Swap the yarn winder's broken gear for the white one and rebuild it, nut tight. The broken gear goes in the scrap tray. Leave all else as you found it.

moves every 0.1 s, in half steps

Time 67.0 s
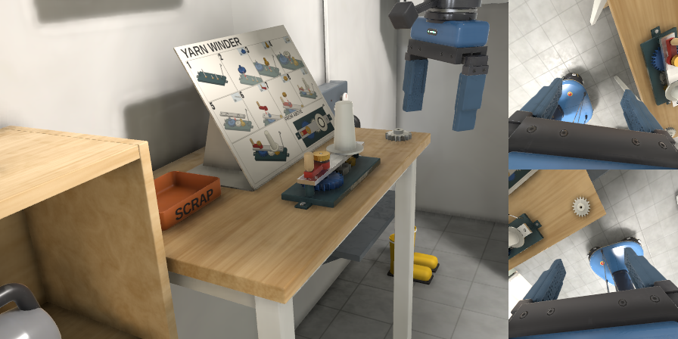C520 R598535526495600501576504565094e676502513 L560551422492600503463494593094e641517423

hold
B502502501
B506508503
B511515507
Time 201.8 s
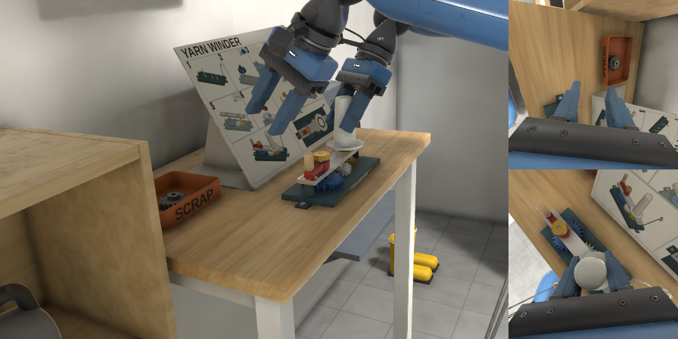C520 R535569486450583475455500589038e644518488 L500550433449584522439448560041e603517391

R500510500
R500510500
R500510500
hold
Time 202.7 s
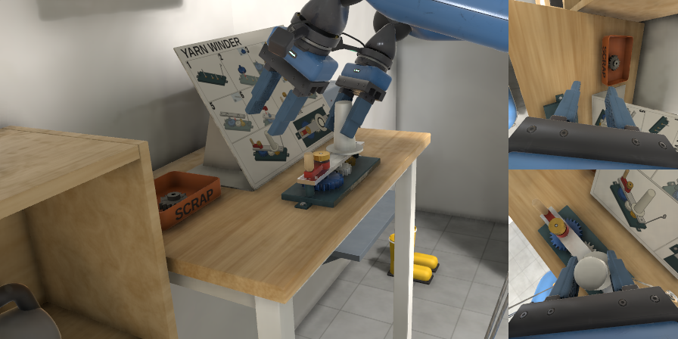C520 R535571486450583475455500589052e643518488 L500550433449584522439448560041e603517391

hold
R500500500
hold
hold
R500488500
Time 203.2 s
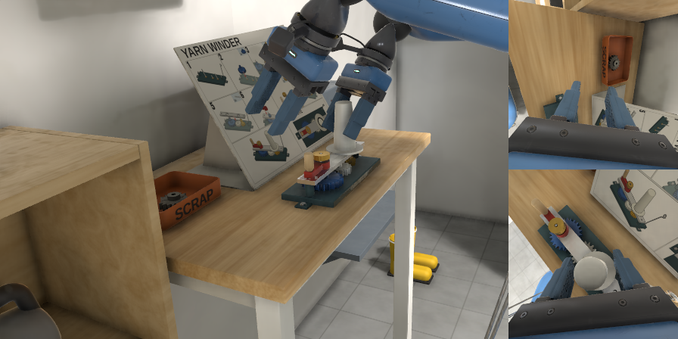C520 R535571486450583475455500589062e643518488 L500550433449584522439448560041e603517391

R501472501
R504450501
R510432504
R530428513
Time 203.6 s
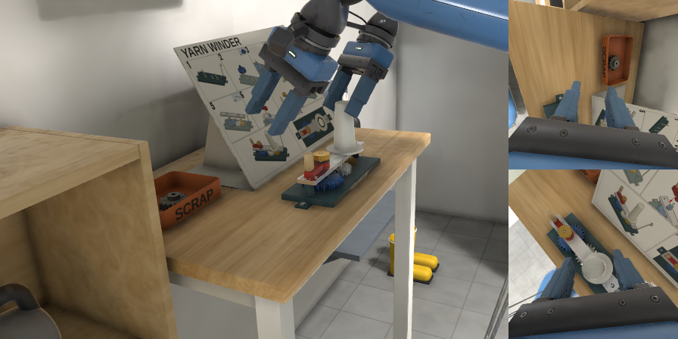C520 R537559487449583475455499590062e645518488 L500550433449584522439448560041e603517391

R548434523
R568450532
R580466539
R579476537
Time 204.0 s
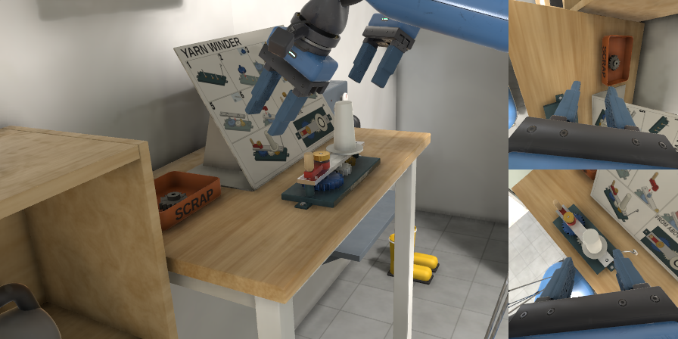C520 R552549495449583475455499590062e654518486 L501550433449584522439448560041e603517391

R570482535
R551488523
R530494513
R513498507
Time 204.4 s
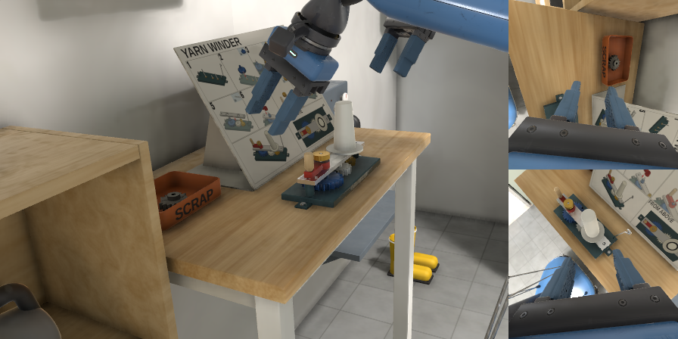C520 R562546500449583475455500589062e661517481 L501550433449584522439448560041e603517391

hold
hold
hold
hold
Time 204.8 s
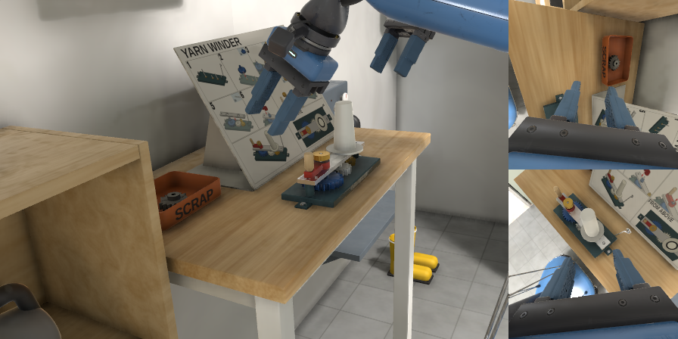C520 R562546500450583475455500589062e662517481 L500550433449584522439448560041e603517391

hold
hold
hold
hold
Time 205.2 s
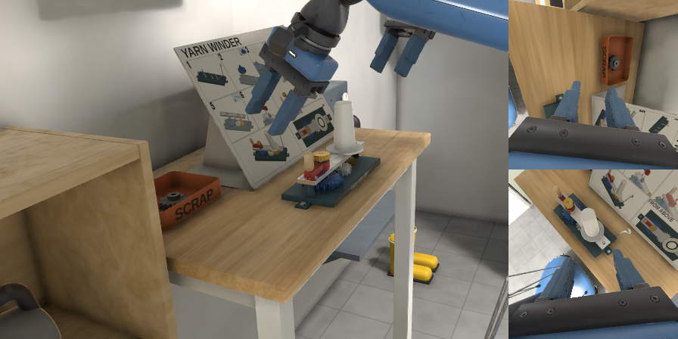C520 R562546500450583475455500589062e662517481 L501550433449584522439448560041e603517391

done
